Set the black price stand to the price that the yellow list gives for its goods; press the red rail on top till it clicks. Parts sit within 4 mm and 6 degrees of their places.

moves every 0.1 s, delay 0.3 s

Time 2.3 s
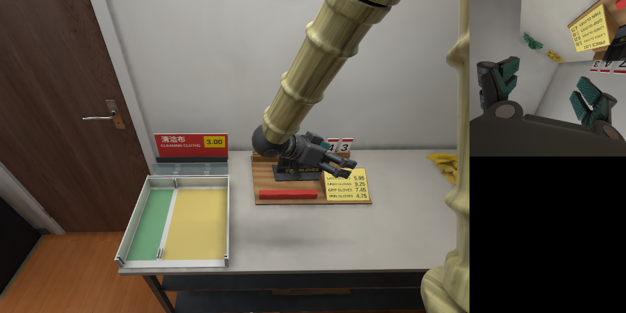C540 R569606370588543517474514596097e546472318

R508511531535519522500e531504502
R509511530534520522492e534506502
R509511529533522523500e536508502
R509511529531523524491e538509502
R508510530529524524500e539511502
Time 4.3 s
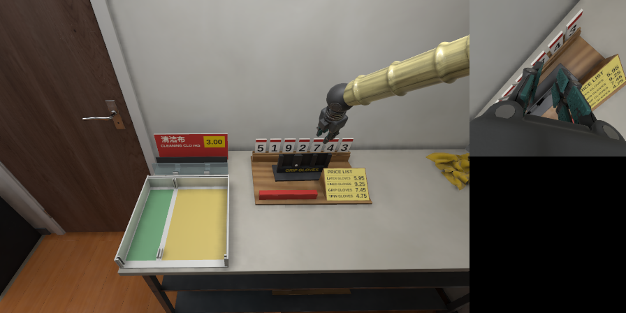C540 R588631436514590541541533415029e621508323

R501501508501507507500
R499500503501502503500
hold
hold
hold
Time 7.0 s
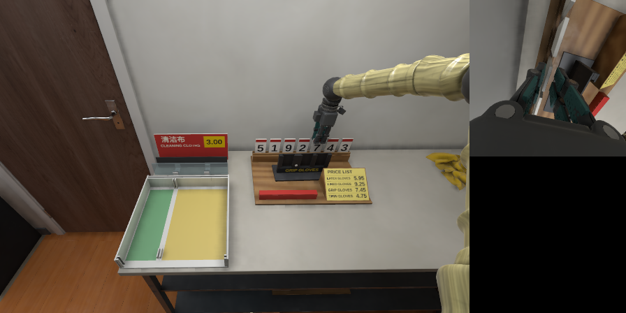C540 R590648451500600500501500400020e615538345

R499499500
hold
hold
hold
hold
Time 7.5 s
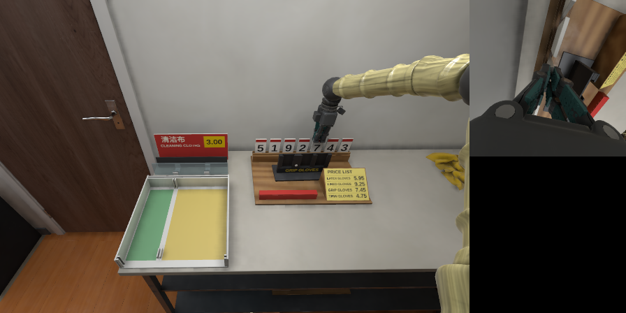C540 R589648452500600500501500400005e615538346

hold
hold
R501500500
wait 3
R500490499
R499478498501500500500e505489493
R496470492505500500500e513480484
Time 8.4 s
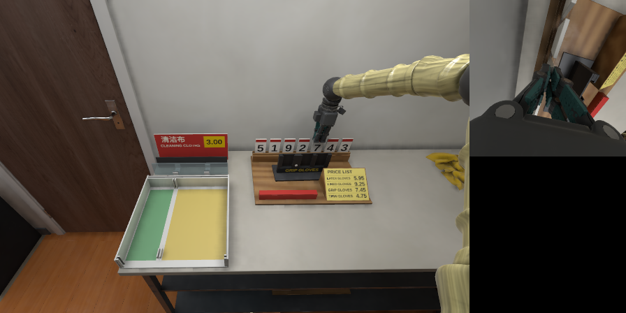C540 R590648452500600500501500400005e615539346

R494470485509500500500e519473475
R492474479513500500500e523469468
R490481475516500500500e524468464
R489485473517500500500e521470465
R486485473515500500500e515472468
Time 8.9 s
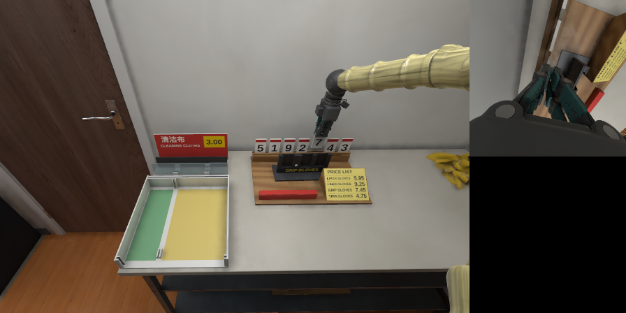C540 R589637448500600507501507400005e620530339

R476485475509499500500e503475479
R466486479e491478492
R457489486494499500500e480486508
R452492491486499500500e473496520
R453494495484500500500e470501525
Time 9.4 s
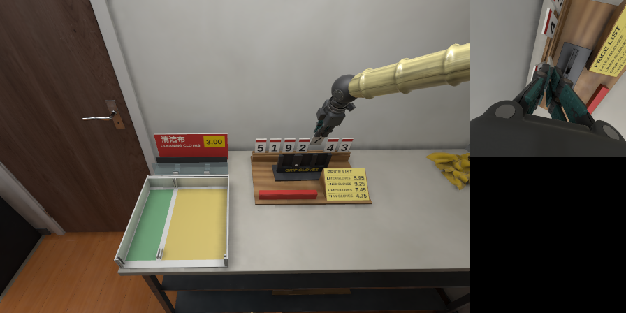C540 R581628434500594534501534406005e628514322

R458497495484500500500e472504525
R469501496486499500500e478508522
R481506499489499500500
R492509501492499501500
R496509501494499501500
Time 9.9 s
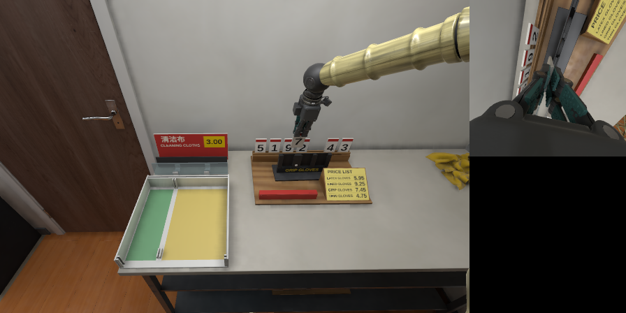C540 R557624429500599514502514401005e614510331

R498506500
hold
R501499499
R501499499
hold
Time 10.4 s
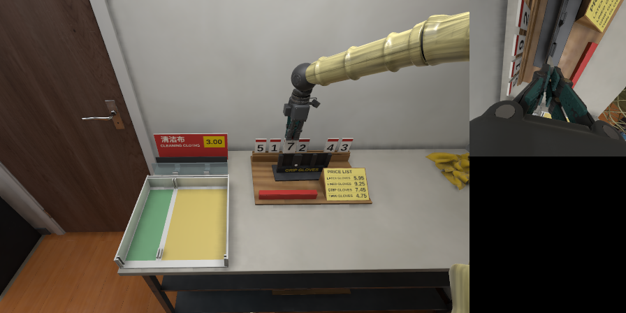C540 R552628429499600500504500400005e609515338

hold
R499501500500501499500
R500503499
R500504499
R500505499
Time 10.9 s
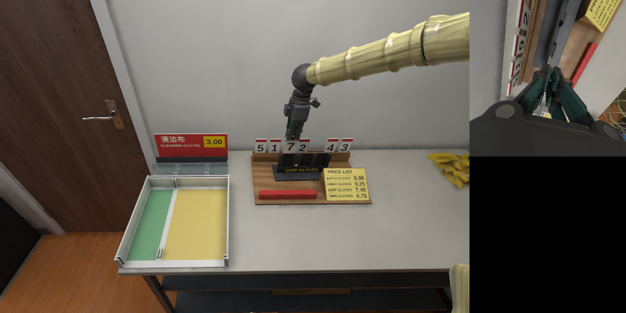C540 R552628429499600500504500400005e609515338

R500505499
R500505500
R500504500
hold
hold
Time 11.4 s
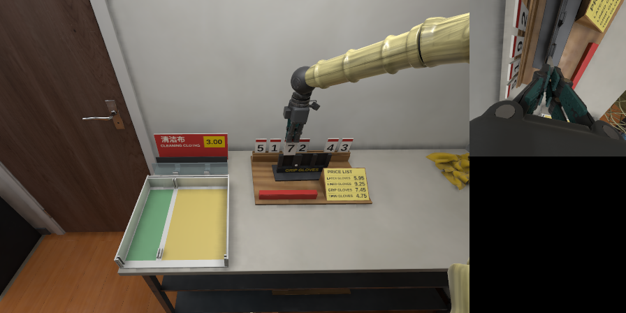C540 R552630428500600500503500400005e608515338

hold
R500511499e501507503
R500522499
R501528500
R501528500
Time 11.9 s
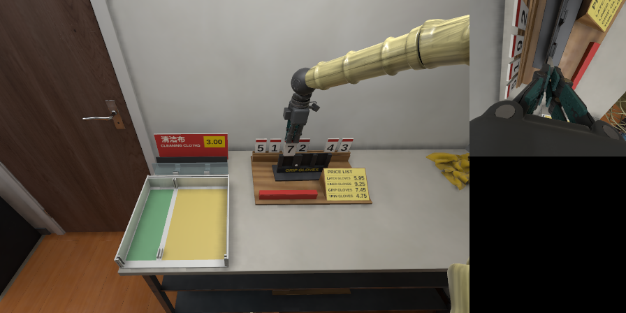C540 R552631429499600500503500400005e609516339

R501525499
R501518499500500499511e498509506
R501510499
hold
R499499500
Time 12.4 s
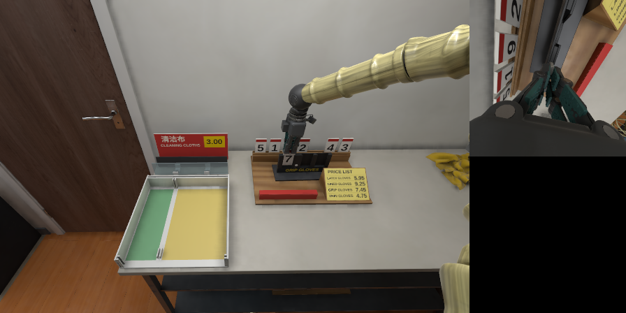C540 R552645429500600500503500400005e607522343

hold
hold
hold
hold
R499487500500500500503
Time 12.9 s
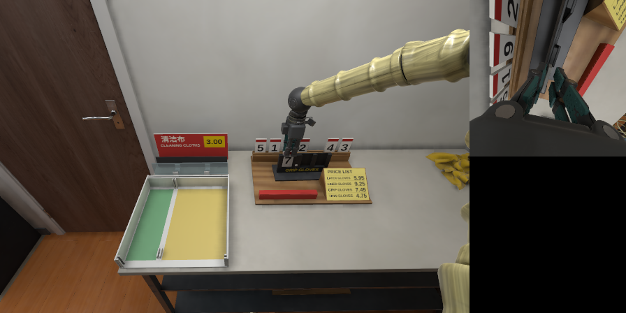C540 R553647428500600500503500400017e607523344

R501476500500500500506
R510476503503500500500e510490489
R521485506505500500500e517495487
R536493512508500500500e523499485
R547500516511500500500e527502483
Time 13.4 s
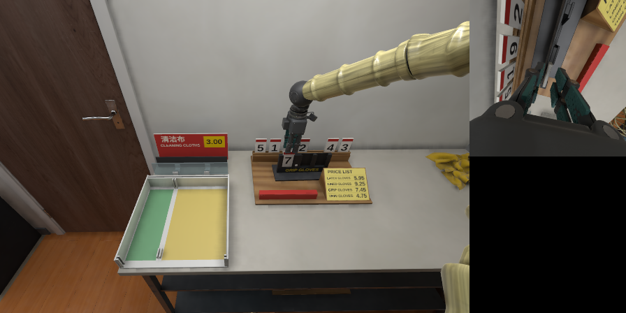C540 R553641429500600501503501400023e608521342

R551502517512501500500e529504482
R551502517512501500503e528506483
R551502518512501500500e527507482
R551502518513501500504e526509482
R550501517513501500500e525510483
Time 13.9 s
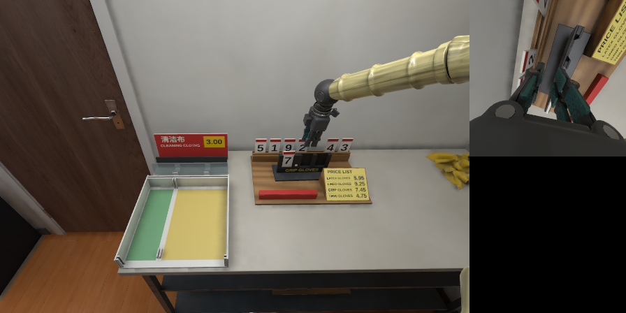C540 R576639436500598519502519402023e620521333

R547501515511501500500e522510485
R534500511509501500500e516508489
R521500507506501500500
R510499504503500499500
hold
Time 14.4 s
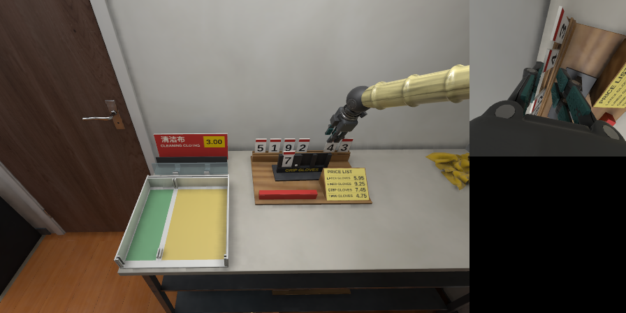C540 R603640446499592539500539408028e634526324

R499499500
hold
hold
R500501501497500500500
R499503503493500500500
R498505505489500500500
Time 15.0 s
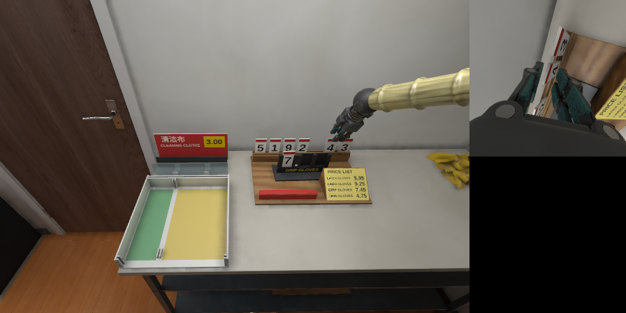C540 R607640447500590543501543410028e637528322

R498506506486500500497
R498506506484500500500
R498505506485500500500
R498505505488500500500
R499504503492500499500
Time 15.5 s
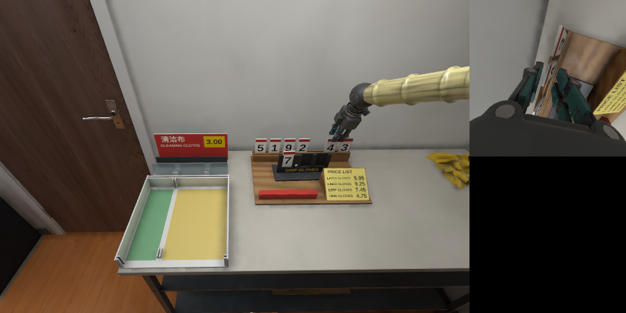C540 R607642449500596528501528404025e633532329

R499504502494500499500e491510511
R499504501494500500495
R500507501494500500500
R499508501495500500500
R499505500
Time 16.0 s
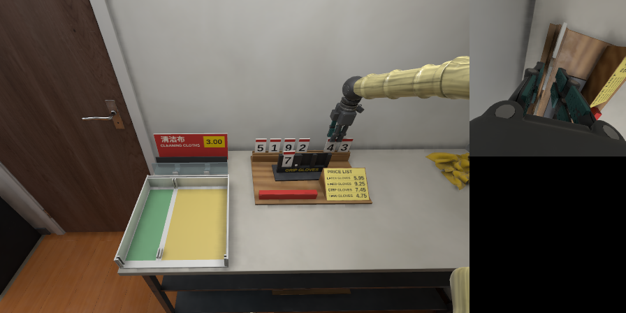C540 R606645452500600507501507400025e624538339

hold
R500499499500500500500
R499499499500500500481
hold
hold
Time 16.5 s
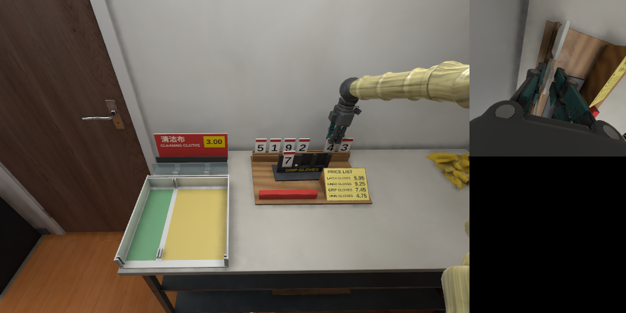C540 R606648452500600500501500400020e621542342

hold
hold
hold
hold
hold
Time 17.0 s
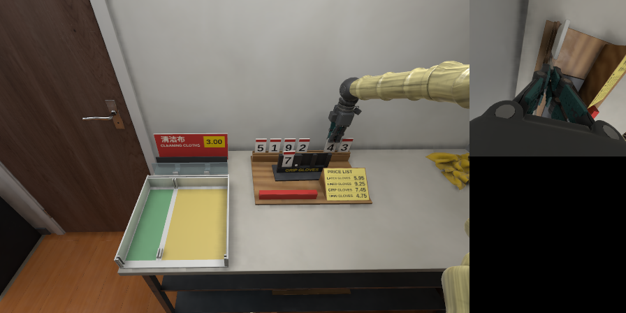C540 R606648452500600500501500400005e621542342

hold
hold
R499499500
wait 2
R499488499
R499476498
R497470492504500500500
R494470486509500499500e521474473
R492475480513500500500
R491482475516500500500
R489485473517500500500
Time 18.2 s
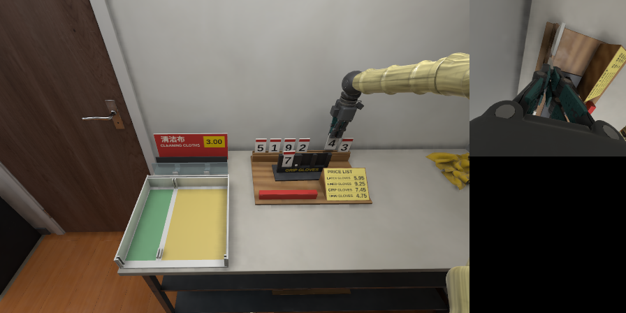C540 R606640450500600503501503400005e623536339

R486485474515499501500e523479463
R477485475510499501500e512482474
R469487478e499481487
R462489485494500499500e484485506
R458491491486499499500e475491521
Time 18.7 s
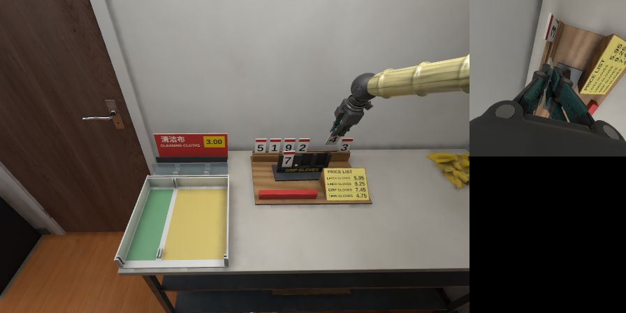C540 R600630438500595532501532405005e637521318

R458494495483499500500e471496527
R462496496484500500500e471499527
R473501497486500500500
R483506499489499501500
R492509500492499501500
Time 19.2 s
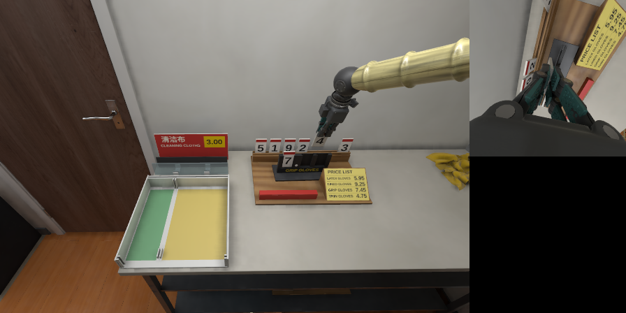C540 R581624430500598520502520402005e629514322

R497509501494500500500
R498505501496500500500
hold
R500500499
hold
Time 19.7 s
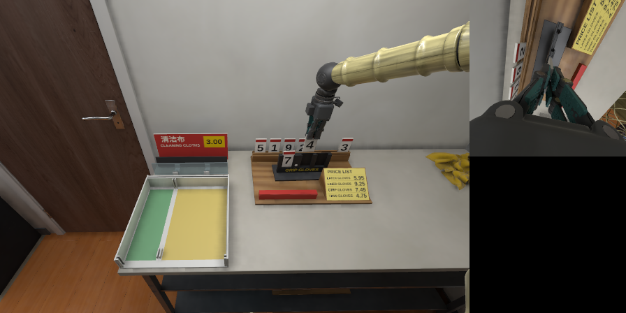C540 R572627429500600501503501400005e620517331

hold
hold
hold
hold
R500500500
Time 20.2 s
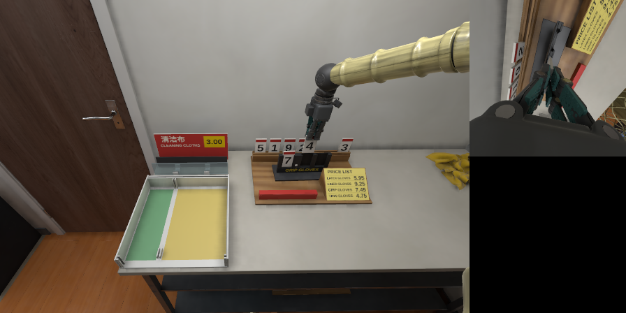C540 R572628430500600500503500400005e620518332

R500503500
R500505500
R500505500
R499505500
R499505500
R500504499
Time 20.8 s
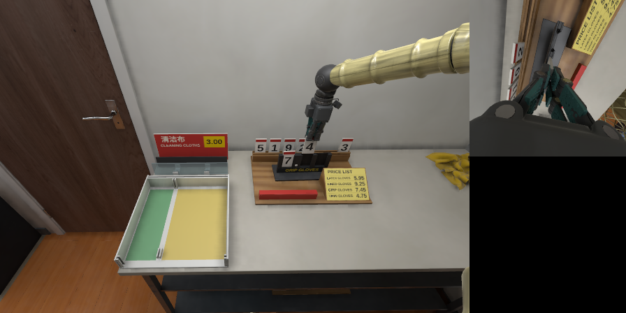C540 R572629430500600499503500400005e619518333

R500501499
hold
hold
hold
R499510500e501506503
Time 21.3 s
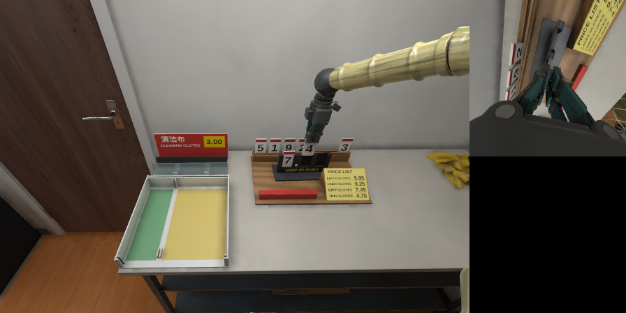C540 R572632430500600500503500400005e619519333

R499521500e500510506
R500528500e499512508
R500528500e498512508
R499523499e498510507
R499517500501500500511e499508505
R499509500e499504503
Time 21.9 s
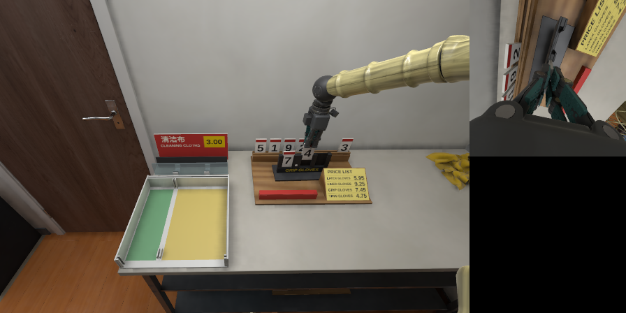C540 R572640430500600499503499400005e619523336

Re500502501
hold
R500499499
hold
hold
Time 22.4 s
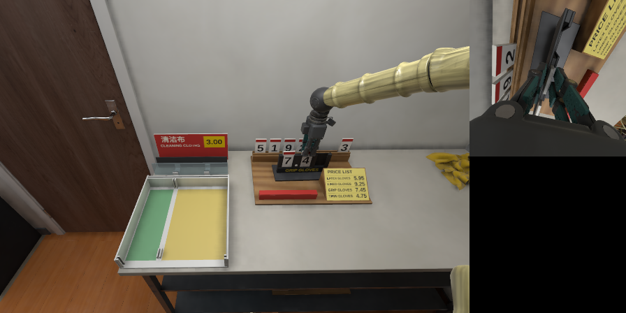C540 R572648430500600500503500400017e618527338

R499489500500500500503
R498479500500500500506
R492477502502500500500
R484481505504500499500e494490498
R471490510507500499500e486491504
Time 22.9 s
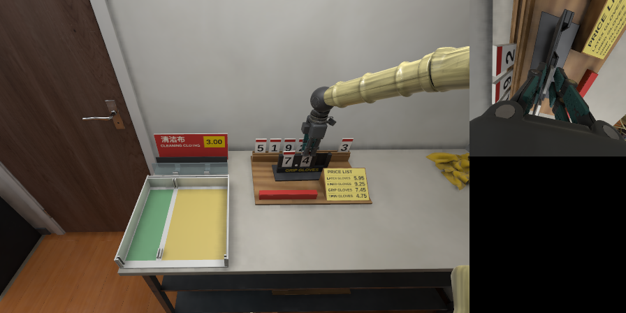C540 R572646430499600500503500400020e618526337

R459498515510501500500e477490510
R454501517512501500500e470489513
R452502517513500500503e466488513
R452502517513500501500e463488513
R453502517513501501504e459487512
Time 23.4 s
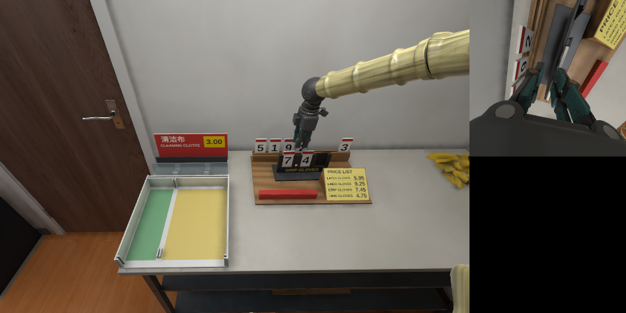C540 R560639434500599510502510401023e612520339

R455502516513501500500e456487511
R457501515512500500500
R468500511509500501500
R482501506506500501500
R492500503
